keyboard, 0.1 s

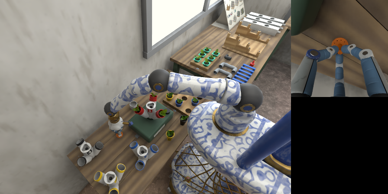R -198 942 503, 0 100 0, -60 0 -80, 8, tips 0 -11 146, 11 7 146, -11 6 146. Base. Camera 980, -2 77 64, 100 3 0

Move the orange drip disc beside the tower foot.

> index 2 0 0 middle -2 0 0
